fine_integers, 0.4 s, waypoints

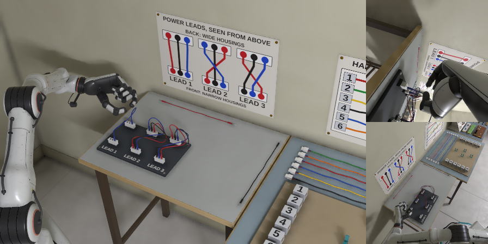R 637 306 885, 11 -93 -34, 99 9 8, 5, tips 24 48 155, 25 86 157, 9 62 105, -14 58 92, -31 56 82. Base. Camera -66 -1007 2030, 45 62 -64, 78 -62 -6
63745,30633,88501,14088,14617,-9011,510,2412,4784,15491,2526,8650,15721,851,6200,10451,-1421,5807,9244,-3068,5587,8190,0,0,0

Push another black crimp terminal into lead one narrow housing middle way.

66507,26335,98561,18464,14365,-6521,514,2392,4769,15490,2522,8585,15696,826,6243,10483,-1424,5760,9318,-3036,5576,8416,-2,3,1
